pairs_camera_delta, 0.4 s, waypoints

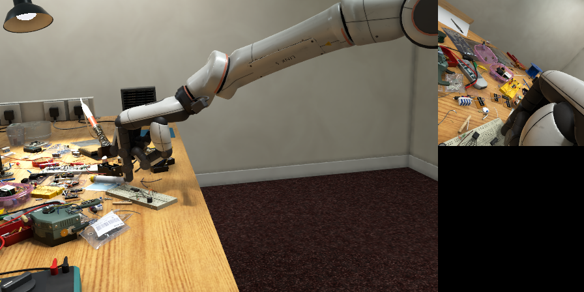R -193 61 980, -26 93 24, -96 -28 4, 0, tips 30 63 114, 25 67 176, 9 62 105, -14 57 94, -32 55 85. Camera 1064, -5 -97 -24

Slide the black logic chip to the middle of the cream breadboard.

position x=+0 y=+1 z=+1 rotation rx=+1.0 ry=-5.0 rz=+0.4 thumb thumb_x=+0 thumb_y=+0 thumb_z=+0 index index_x=+0 index_y=+1 index_z=+1 middle middle_x=+0 middle_y=+0 middle_z=+0 ring ring_x=+0 ring_y=+0 ring_z=+0 little little_x=+0 little_y=-1 little_z=+1
